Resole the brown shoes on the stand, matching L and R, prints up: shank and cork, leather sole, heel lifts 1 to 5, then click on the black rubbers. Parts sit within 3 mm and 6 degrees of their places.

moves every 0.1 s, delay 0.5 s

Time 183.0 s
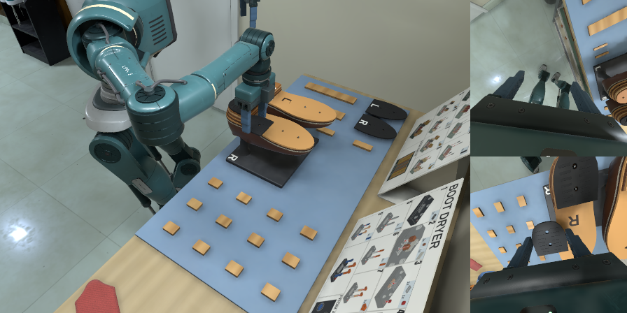C545 R514646433500600499558501581065e473591372 L512632548500600501528501404092e474583612

R508499546
R507503538
R506507530
R504510519
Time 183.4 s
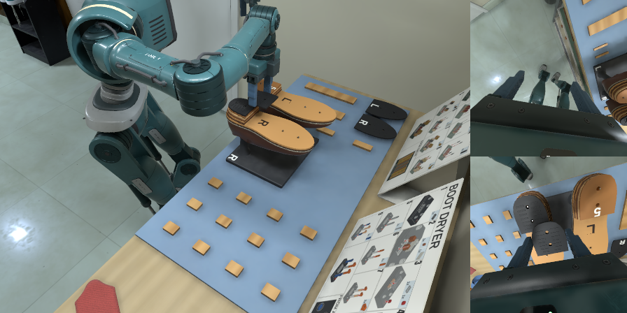C545 R518643456500600499558501581065e490589389 L512632548500600501528501404092e474583612

R502510509
R500508503
R500505500
hold
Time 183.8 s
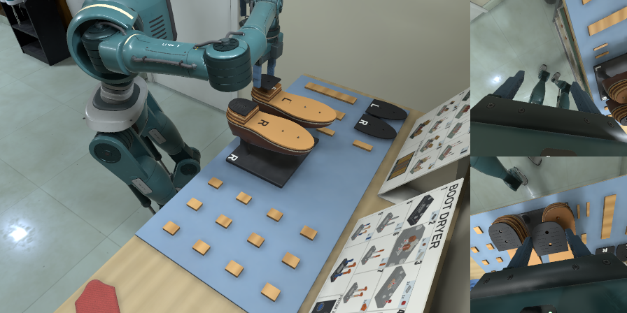C545 R522644475500600499558501581065e499589405 L512632548500600501528501404092e474583612

hold
hold
hold
hold
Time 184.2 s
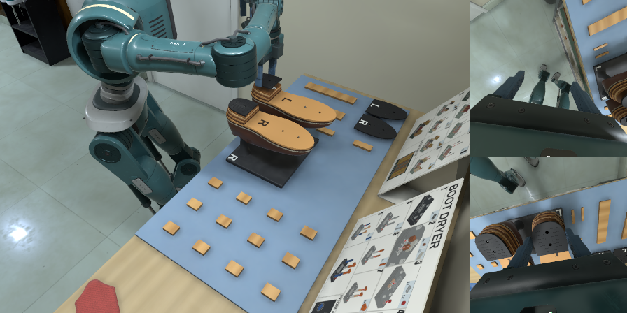C545 R523647479500600500558500581065e500591407 L512632548500600501528501404092e474583612

R500502500
R500505500500500501500
R499507500
R499507500
R500509500
R500510500
R500514499
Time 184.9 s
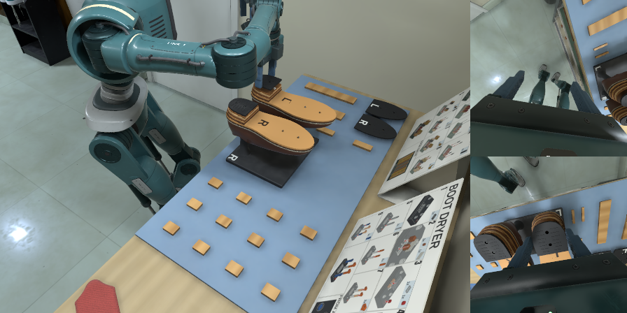C545 R523648479500600500558500581065e500591407 L512632548500600501528500404092e474583612

R500517499
R500517500
hold
R500512500e500501500
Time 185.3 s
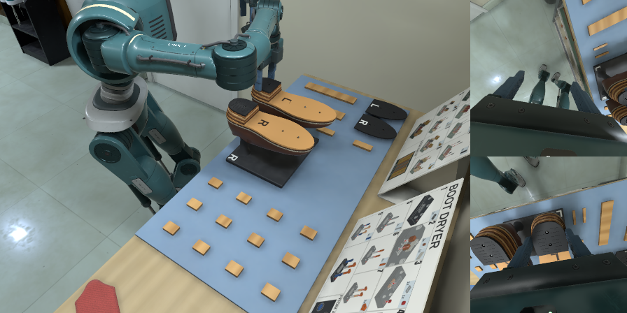C545 R522650479500600500558500581065e500592407 L512631548500600501528500404092e474583612

R500507500e500501500
R500503500e500501500
R500499500
R500498500
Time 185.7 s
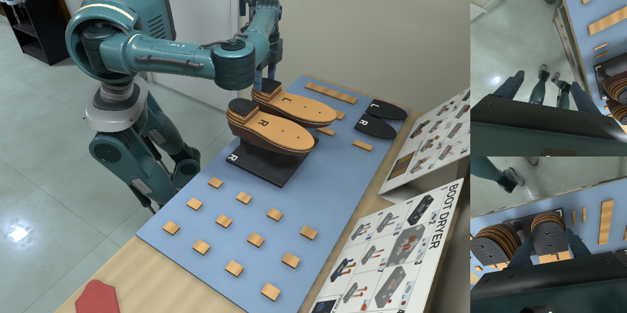C545 R522650479501600499558500581065e500592407 L511632548500600501528500404092e474583612

hold
hold
hold
hold
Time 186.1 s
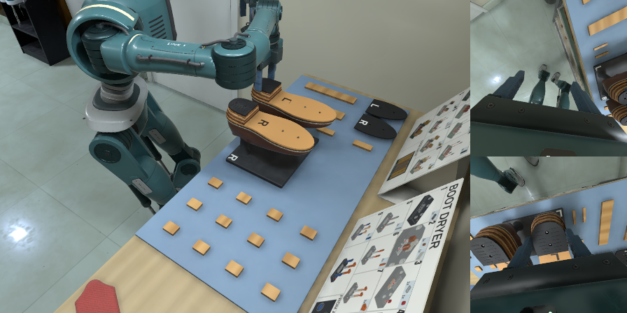C545 R522650479500600500558500581065e500591406 L512632548500600501528500404092e474583612

R500500500500500500500
hold
hold
hold
R500500500500500500513
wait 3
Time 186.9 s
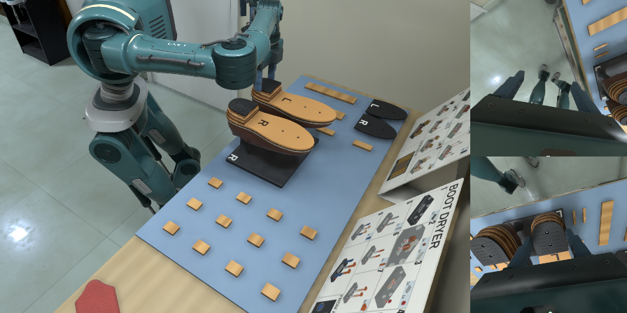C545 R522650479500600500558500581065e500591406 L512632548500600501528501404092e474583612

R500497500
R500489500
R500480500
R500474500
R500473500
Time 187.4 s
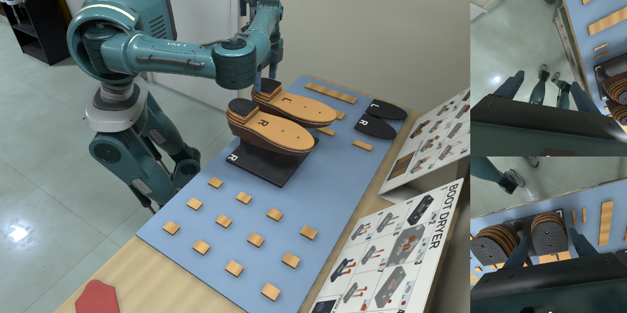C545 R522650479500600500558500581078e500591406 L512632548500600501528501404092e474583612

R500475500
R499479500
R499483500
R500488500
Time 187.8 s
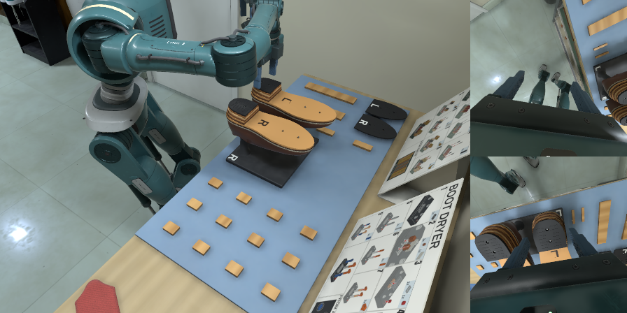C545 R523644479500600500558500581078e500588406 L512632548500600501528500404092e474583612

hold
hold
hold
hold
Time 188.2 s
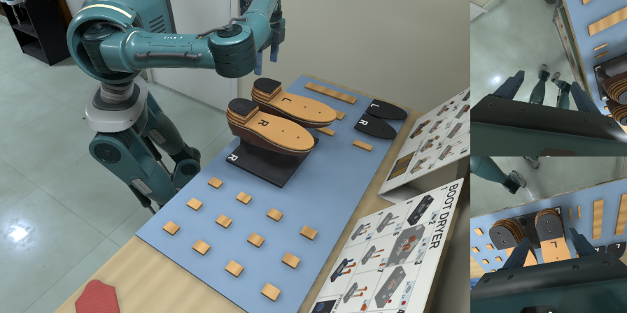C545 R522634479500600500558500581078e499583407 L512632548500600501528500404092e474583612

hold
B500501497
B500503491
B500506483
B499508475
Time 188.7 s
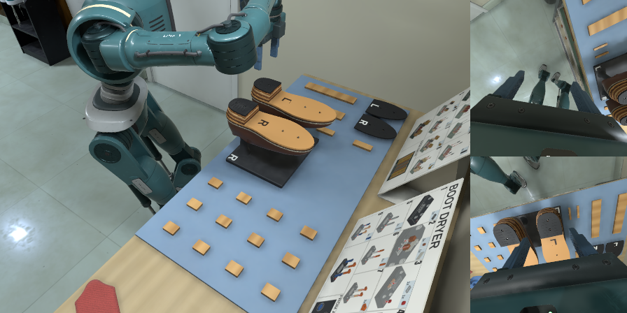C545 R522632479500600500558500581078e499583407 L512632548500600501528500404092e474583612

B499510468
B499513461
B499515454
B499517448
B499519442
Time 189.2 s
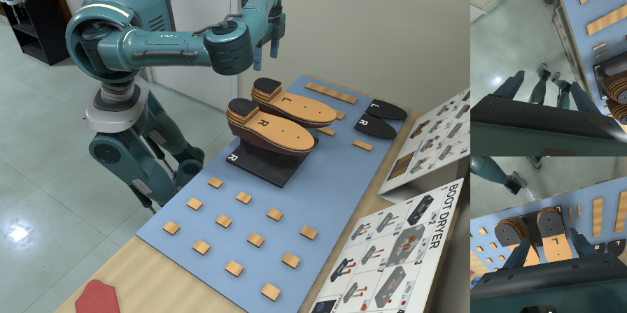C545 R522632477500600500561500579078e495583405 L514632546500600501524501403092e479583612

B499521437
B499522432
B499523428
B500524424
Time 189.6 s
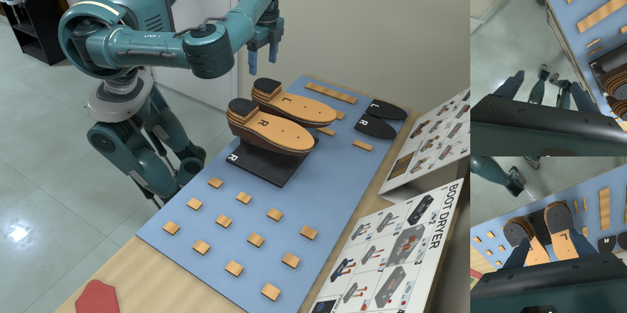C545 R519632469500600500571500571078e482583402 L520632539500600501512501401092e495583608

B500526421
B499527419
R500500500 B499527418
B499527416
